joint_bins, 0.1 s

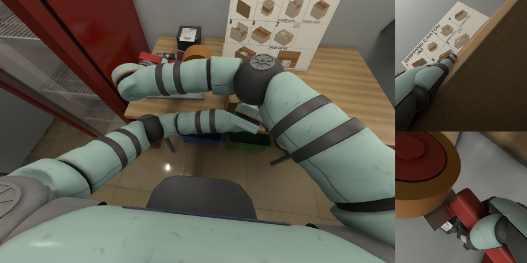R joints 102 -3 -83 67 64 -119 -34, 560 143 189, 93 -20 30, 30 -4 -95, 0, tips 16 56 90, 20 51 102, 6 30 79. L joints 62 2 -62 93 20 -100 100, 487 -160 55, 44 -13 -89, -86 23 -46, 25, tips 46 -88 62, 23 -121 80, 4 -129 84. Torso joints 228. Base. Camera 134 8 471, 43 5 -90, 9 -100 -1

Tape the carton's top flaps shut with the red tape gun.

127 133 129 135 128 128 129 0 128 128 128 128 128 128 128 128 128 128 128 128 128 128 128 128 78 128 128 128 128 128 128 128 127 127 128 128 128 128
